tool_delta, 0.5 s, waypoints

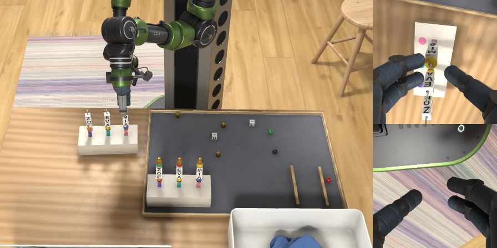R -208 1596 1721, 0 100 0, -62 0 -78, 27, tips 0 -23 145, 12 22 147, -12 22 147. L -158 1112 1109, -1 100 1, 7 2 -100, 21, tips 0 19 145, 12 -19 146, -12 -19 147. Base. Camera 2102, 2 73 68, 100 -2 0

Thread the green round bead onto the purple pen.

R500500500500500500499t500500500i500500500m500500500 L681493490500500438501t500499500i500500500m500499500 B500500500
